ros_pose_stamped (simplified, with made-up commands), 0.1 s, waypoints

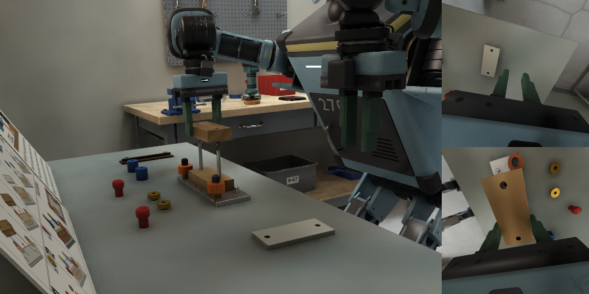R 499 -39 140, 0 0 -100, 100 -1 0, 55. L 442 368 168, 0 0 -100, 0 100 0, 27. Base. Camera 864 785 290, -43 -88 -21, -89 45 -5
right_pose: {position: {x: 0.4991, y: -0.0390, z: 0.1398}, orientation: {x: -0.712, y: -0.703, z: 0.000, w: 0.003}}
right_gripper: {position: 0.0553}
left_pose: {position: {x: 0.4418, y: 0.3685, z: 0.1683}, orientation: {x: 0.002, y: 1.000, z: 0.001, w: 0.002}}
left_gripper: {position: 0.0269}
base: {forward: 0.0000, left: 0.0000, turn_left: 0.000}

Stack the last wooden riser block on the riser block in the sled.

right_pose: {position: {x: 0.4995, y: -0.0388, z: 0.1375}, orientation: {x: -0.711, y: -0.703, z: 0.003, w: 0.002}}
right_gripper: {position: 0.0456}
left_pose: {position: {x: 0.4420, y: 0.3683, z: 0.1682}, orientation: {x: 0.002, y: 1.000, z: 0.002, w: 0.002}}
